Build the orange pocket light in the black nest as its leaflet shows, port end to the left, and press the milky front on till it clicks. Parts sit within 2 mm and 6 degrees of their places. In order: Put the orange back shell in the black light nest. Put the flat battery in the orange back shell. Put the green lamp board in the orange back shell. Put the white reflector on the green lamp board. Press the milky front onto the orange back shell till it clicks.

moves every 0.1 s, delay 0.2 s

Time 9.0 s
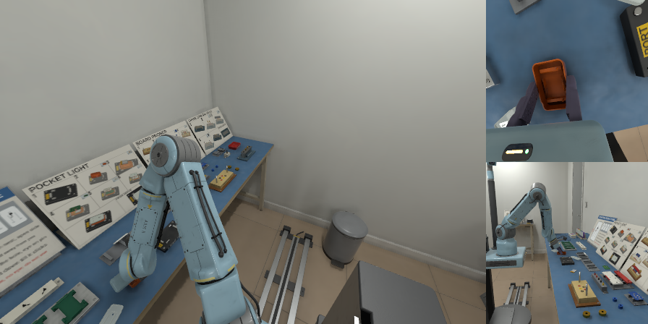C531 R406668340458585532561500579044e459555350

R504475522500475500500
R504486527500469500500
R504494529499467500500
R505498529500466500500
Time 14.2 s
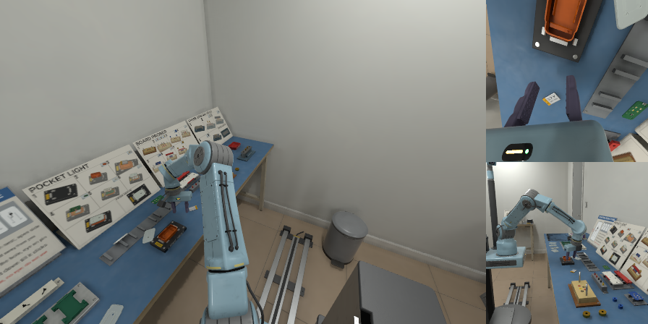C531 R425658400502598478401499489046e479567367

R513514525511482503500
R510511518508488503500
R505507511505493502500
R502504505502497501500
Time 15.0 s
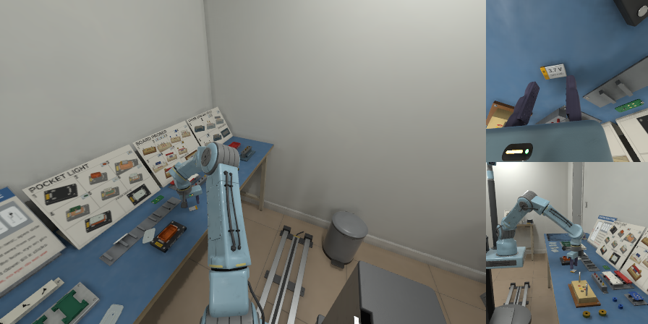C531 R433665415500600500410500456046e484570369

hold
R500505499500501500500
R501511499500502500500
R501514500
R501513500500501500500
R500509500
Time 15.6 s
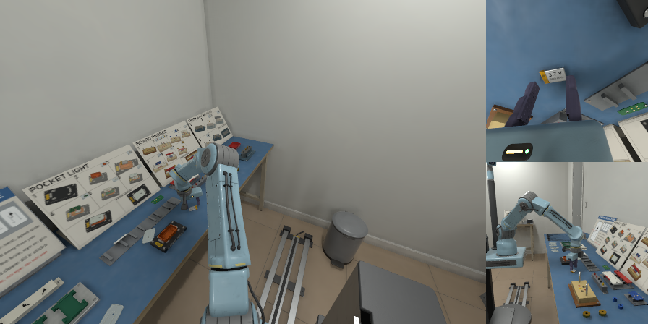C531 R433668415500600500409500458046e483571370

R500504500e503504502
hold
hold
hold
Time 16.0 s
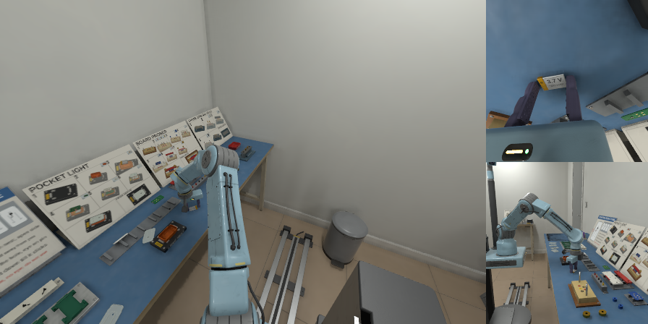C531 R433671415500600500409500458046e483573371

R500500500500500500486
hold
hold
hold
hold
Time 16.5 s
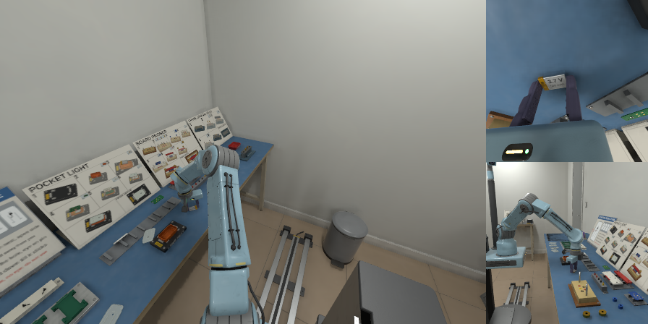C531 R433671415500600500409500458040e484573371

hold
R500500500500500500490
hold
hold
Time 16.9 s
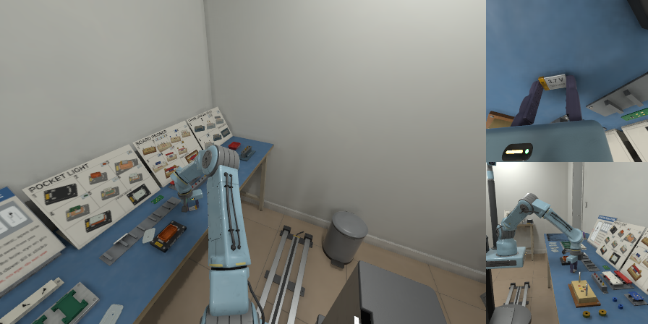C531 R433671415500600500409500458039e484573371

hold
hold
R500495500500501500500
R499487499500503500500
R497475495500510500500
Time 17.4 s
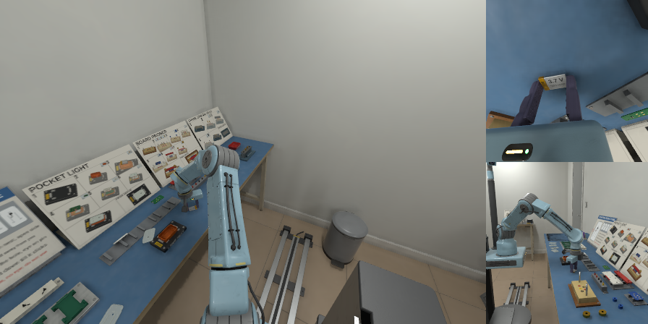C531 R433671415500600500409500458039e484573371

R494468490500519500500
R491475487500527500500
R490487484499533500500
R490495484499536500500e490489490
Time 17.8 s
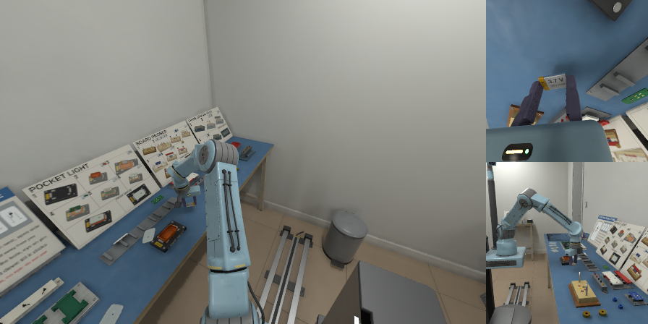C531 R432662413500600500404500473039e483566367

R491498484500536500500
R493500485500536500500
R493500484500535500500
R494500484500536501500
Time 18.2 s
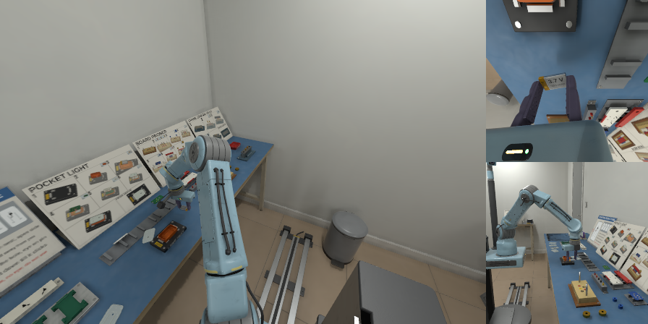C531 R428658406500600500403500524039e478560362

R495500484500536501500e491490489
R496500484500536500500
R497500484499536500500
R497500483499536500500
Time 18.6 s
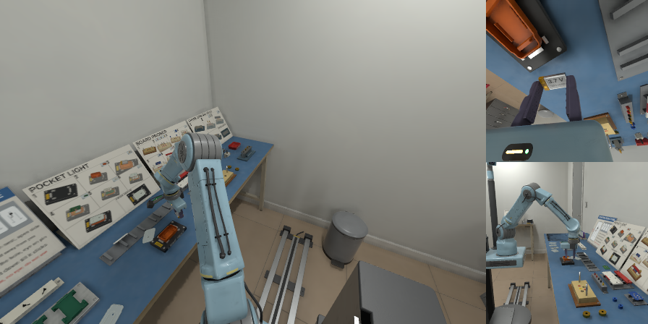C531 R425658398499600501434499575039e473556356

R499500482500536500500
R499500481500535500500e490489484
R499500481500535500500e491490485
R500501482500534500500e491491485
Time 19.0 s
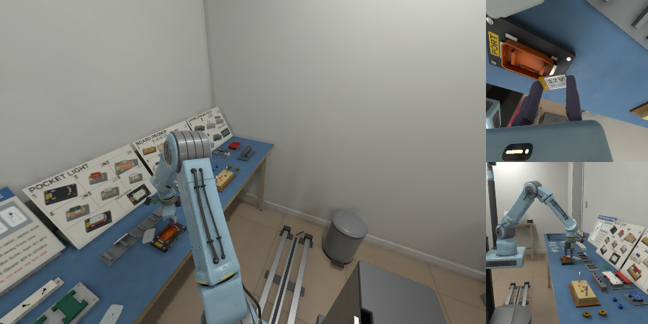C531 R424658391500600501483499599039e467551350

R499502482500531500500
R500503485500525501500
R500504489500518501500
R501504494500510500500
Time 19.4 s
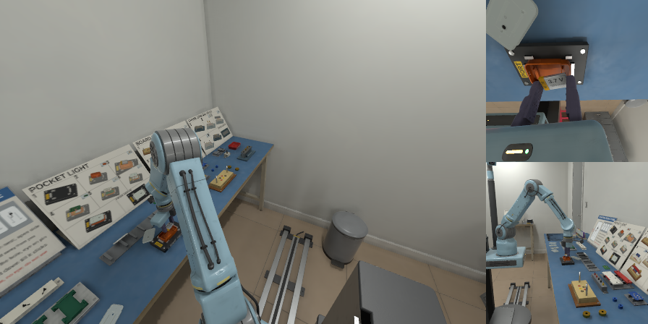C531 R424659383499600501531499595039e463548344

R500502497500505500500
hold
hold
hold
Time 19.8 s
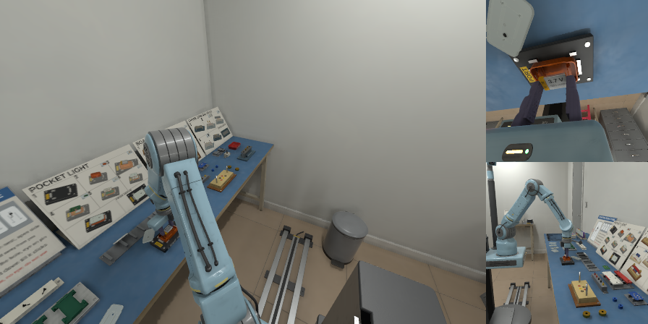C531 R424660381499600501544499590039e460547341

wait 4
R500505499500501500500
R500510499499502500500
R499512500
R500510500
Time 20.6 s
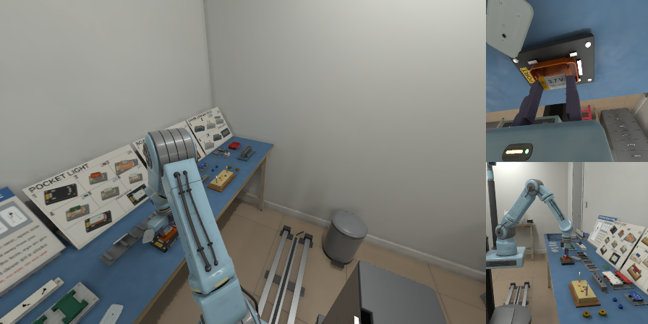C531 R424661380499600501545500589039e460547341

R500507500
R500504500
hold
R500500500500500500510
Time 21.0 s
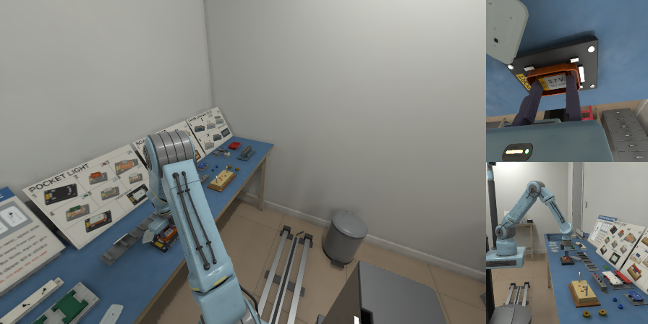C531 R424665380499600500545500589039e458549343

R500500500500500500503
hold
R501500501
hold
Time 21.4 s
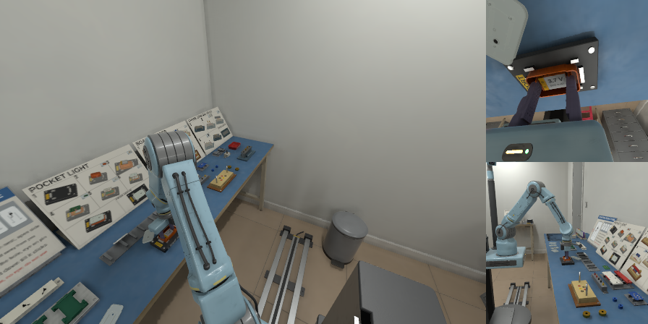C531 R424665380499600500545500589042e458550344

hold
hold
R500500501
hold
R501500501
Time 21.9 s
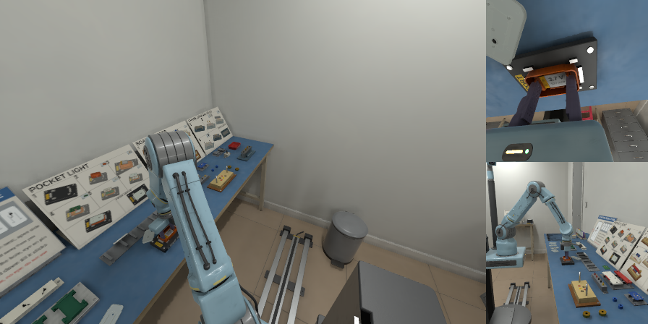C531 R424665381499600500545500589042e458550344

R501500501
hold
hold
hold
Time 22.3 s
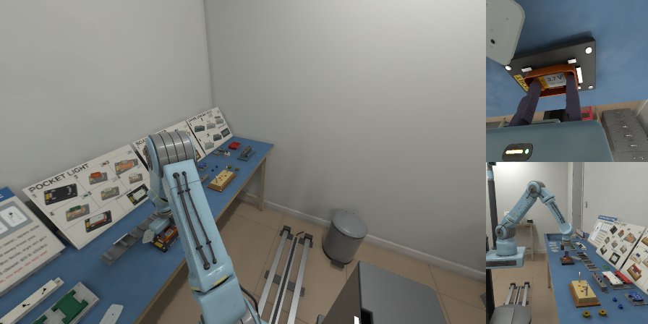C531 R424665381499600500545500589042e459550344

R500495500
R499489501500500501500
R495483508501500503500
R489481518503500505528
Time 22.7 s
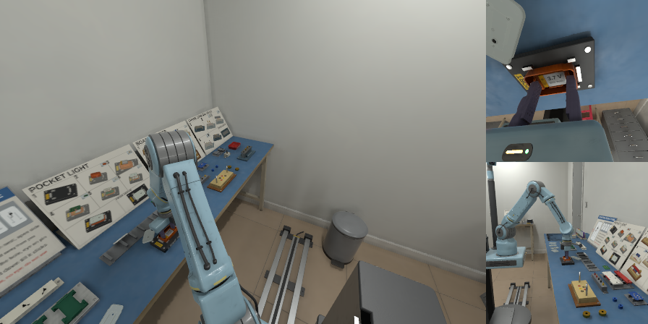C531 R424664381499600500545500589042e459549344

R480487532505501509500e510505511
R474494543507501513500
R471499550507501515500
R469499552508501516500
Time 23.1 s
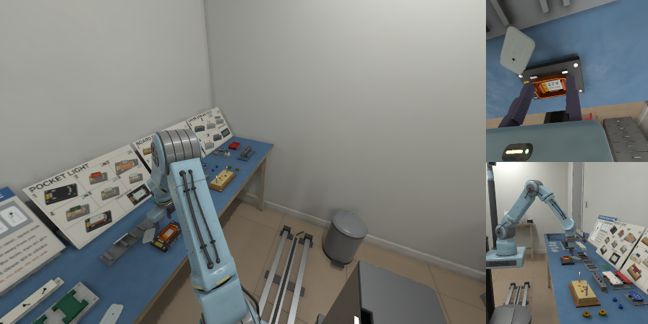C531 R418657392488599506546500589060e462548345

R469499552509501516500
R469499551509501516500
R469501551509501516500
R470504551509501516500e508539531
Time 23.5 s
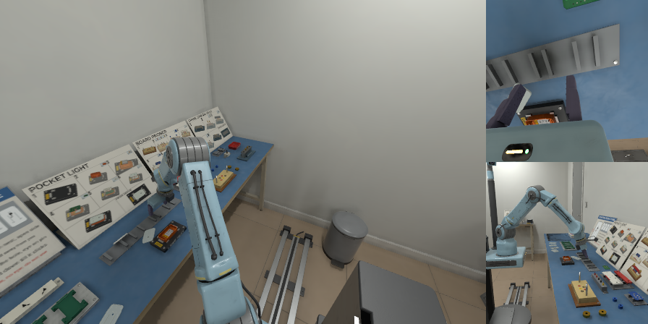C531 R405657414467593518547500588070e465558356

R472509548508501515500e506544531
R475514544507501513500e503546527
R479515535506500510500
R485512524505500508500
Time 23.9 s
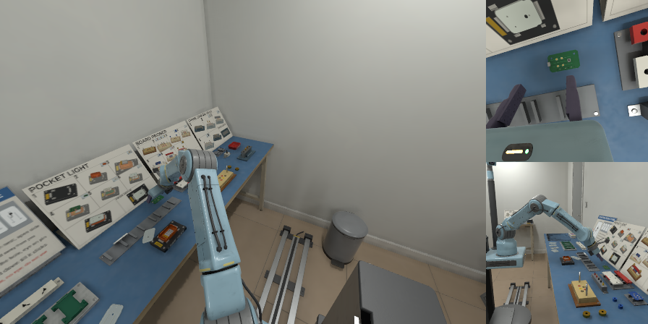C531 R392659435448581529549500587070e467574368

R491507514504500505500
R496504507502500503500
hold
R500501501
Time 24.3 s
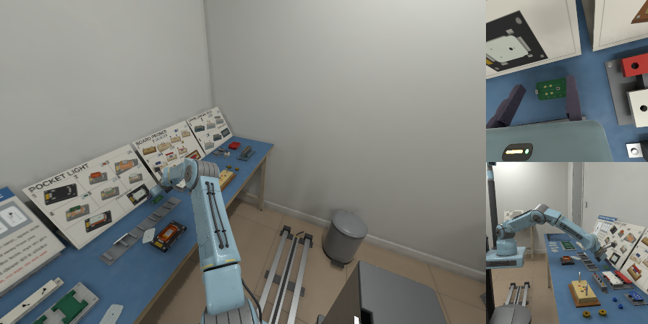C531 R387664444441574533549500587070e467588374

hold
hold
hold
R499506499
R498512498
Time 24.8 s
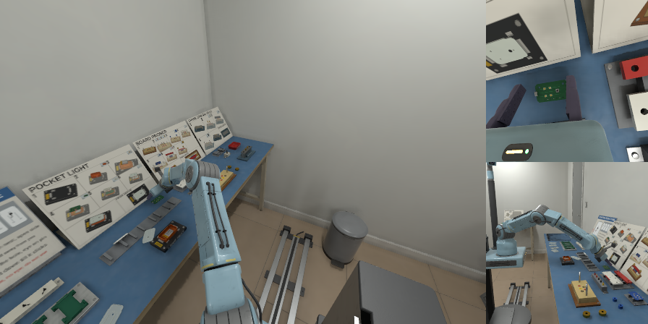C531 R387664445440573534549500587070e467589375

R498515498
R499513499
R500509500
R500505500
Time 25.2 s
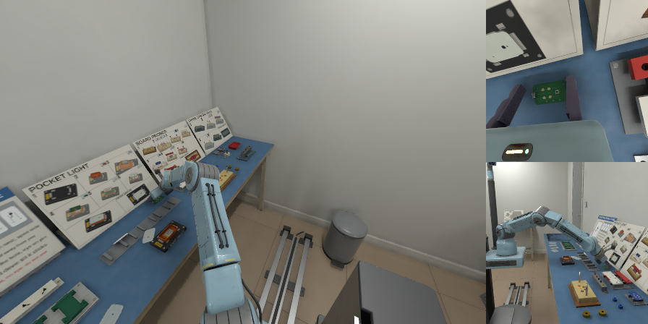C531 R386668444440573533549500587070e466591376

hold
hold
R500502500500500500486
hold
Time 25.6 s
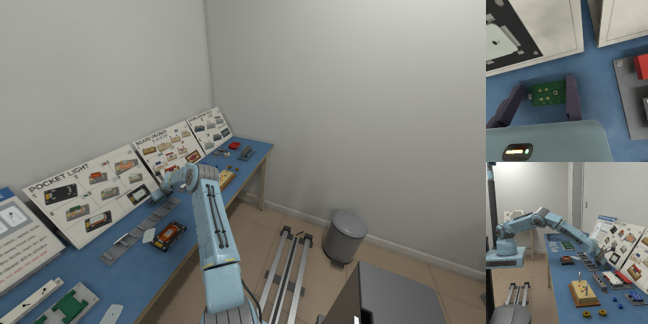C531 R386670444440573534549500587070e466593376

hold
hold
hold
hold
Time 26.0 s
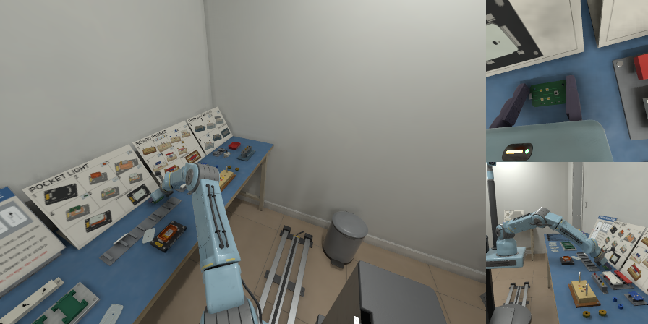C531 R386670444440573534549500587063e466593376

R500502500499500499490
hold
R500502500500500500500
hold
hold
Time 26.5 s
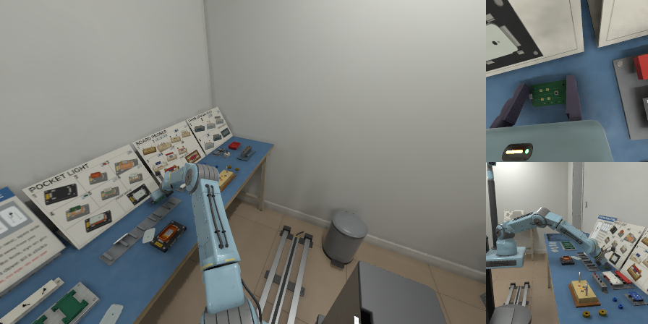C531 R386670444441573533549500587063e466593376

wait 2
R501496499
R503488496
R509474485500499500500
R517466472
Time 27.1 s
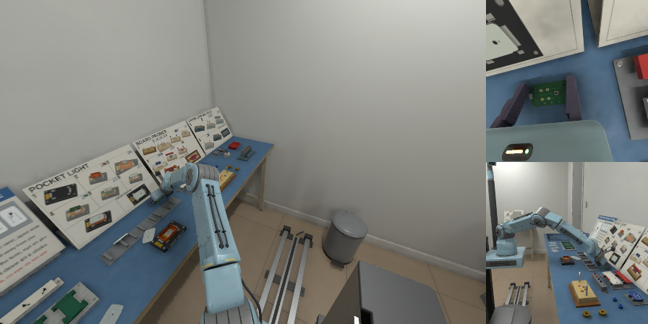C531 R386670444440573533549500587063e466592376

R525471460
R529484453499499500500
R531493448499498500500
R532498447
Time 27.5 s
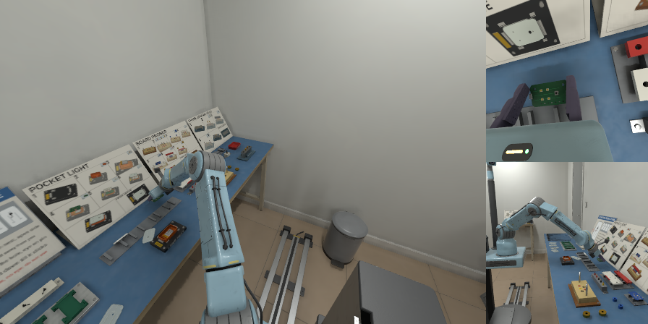C531 R391659435440573533548500588063e474576371

R532501446500499500500
R533501446500498500500
R532503448e524481486
R528506453499499500500e518485488
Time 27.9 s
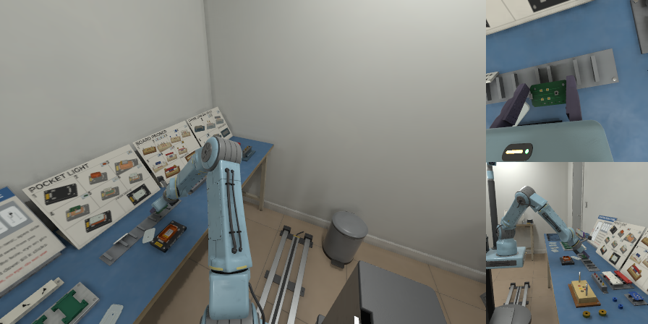C531 R406656410439573532547500588063e487562364

R522507462e514492493
R517507472e511496497
R510506483500499501500e506499499
R505503492e502500500
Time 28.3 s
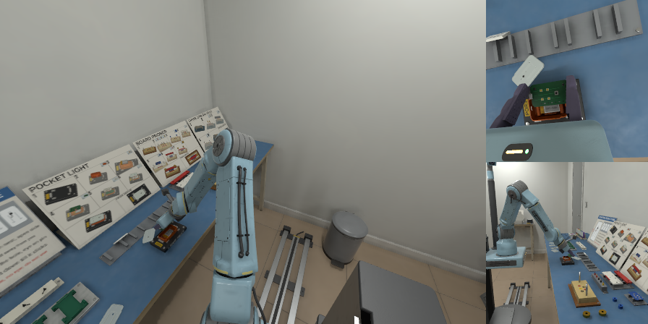C531 R418658390439573531545500589063e496555359

R502501497e501500500
hold
hold
hold
